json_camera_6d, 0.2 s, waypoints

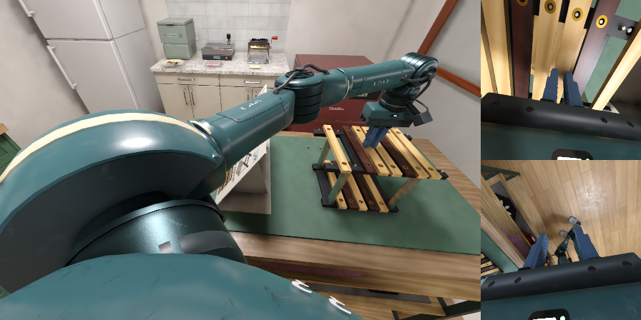R 513 328 7, -1 73 68, -24 66 -71, 46. L 389 -50 570, 0 73 68, -100 -6 7, 11. Base. Head 57 43. Camera 567, 0 -73 -68
{"right": {"position": [0.513, 0.328, 0.007], "rotation": [0.970, 0.172, -0.172, -0.243, 0.663, -0.708], "gripper": 0.046}, "left": {"position": [0.389, -0.050, 0.570], "rotation": [-0.093, 0.678, -0.729, -0.996, -0.063, 0.069], "gripper": 0.011}, "base": [0.000, 0.000, 0.000], "head": [0.999, 0.750]}

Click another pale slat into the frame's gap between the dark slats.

{"right": {"position": [0.514, 0.328, 0.008], "rotation": [0.970, 0.173, -0.171, -0.243, 0.662, -0.709], "gripper": 0.046}, "left": {"position": [0.389, -0.042, 0.579], "rotation": [-0.093, 0.678, -0.729, -0.996, -0.063, 0.069], "gripper": 0.011}, "base": [0.000, 0.000, 0.000], "head": [0.997, 0.749]}
